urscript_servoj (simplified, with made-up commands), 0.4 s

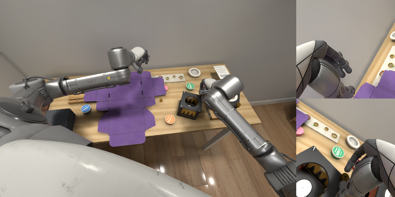R joints 33 25 -48 106 18 -77 41, 624 -63 909, 0 -1 -100, 94 35 -1, 12, tips 17 32 121, 19 70 123, 7 49 67, -11 46 60. L joints 21 55 -41 121 8 -62 59, 631 286 992, 31 2 -95, -95 9 -31, 27, tips 15 -29 134, 26 -72 136, 7 -72 135, -11 -44 71. Torso joints 825. Base. Head 24 56. Camera 120 30 1512, 51 22 -83, 40 -92 0
right: servoj([0.5686, 0.4408, -0.8350, 1.8506, 0.3126, -1.3434, 0.7176])
right: rq_move(226)
right: set_thumb([0.017, 0.032, 0.121])
right: set_index([0.019, 0.070, 0.123])
right: set_middle([0.007, 0.049, 0.067])
right: set_ring([-0.011, 0.046, 0.060])
left: servoj([0.3690, 0.9558, -0.7079, 2.1126, 0.1335, -1.0828, 1.0355])
left: rq_move(189)
left: set_thumb([0.015, -0.029, 0.134])
left: set_index([0.026, -0.072, 0.136])
left: set_middle([0.007, -0.072, 0.135])
left: set_ring([-0.011, -0.044, 0.071])
set_torso([0.825])
set_base([0.000, 0.000, 0.0000])
set_head([0.4149, 0.9774])

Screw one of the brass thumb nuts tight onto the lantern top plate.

right: servoj([0.7546, 0.6356, -0.9129, 1.7612, 1.0637, -1.0369, -0.1295])
right: rq_move(223)
right: set_thumb([0.017, 0.031, 0.121])
right: set_index([0.018, 0.070, 0.124])
right: set_middle([0.007, 0.048, 0.076])
right: set_ring([-0.011, 0.043, 0.069])
left: servoj([0.3681, 0.9561, -0.7077, 2.1119, 0.1333, -1.0816, 1.0355])
left: rq_move(187)
left: set_index([0.026, -0.072, 0.135])
left: set_middle([0.007, -0.071, 0.135])
set_base([0.000, 0.000, -0.0003])
set_head([0.4128, 0.9774])
